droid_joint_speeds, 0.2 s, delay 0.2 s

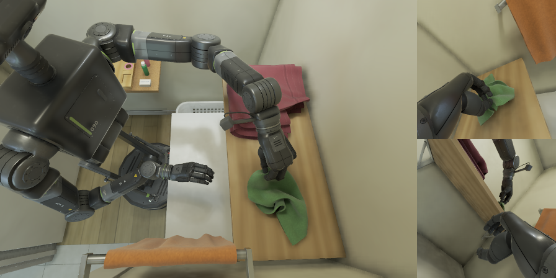R joints -1 15 -42 112 -80 -34 73, 452 -38 221, 89 4 -45, 43 25 87, 45, tips 15 17 124, 21 77 125, 4 77 125, -13 77 122, -28 79 110. L joints 88 17 -65 68 78 -60 1, 622 -19 447, 17 -19 -97, -65 71 -25, 0, tips 17 -42 123, 24 -58 125, 6 -53 123, -10 -43 56, -22 -42 51. Torso joints 384. Base. Camera 490 -196 987, -10 38 -92, 95 31 3

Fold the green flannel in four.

[0.00, 0.00, 0.00, 0.00, 0.00, 0.00, 0.00, 0.53, 0.000, 0.000, 0.000, 0.000, 0.000, 0.000, 0.000, 0.000, 0.000, 0.000, 0.000, 0.000, 0.000, 0.000, 0.000, 0.06, 0.09, 0.03, 0.16, 0.02, -0.14, 0.13, 1.00, 0.000, 0.000, 0.000, 0.000, 0.000, 0.000, 0.003, 0.006, -0.001, 0.000, 0.000, 0.000, 0.000, 0.000, 0.000, 0.000, 0.000, 0.000, 0.00]
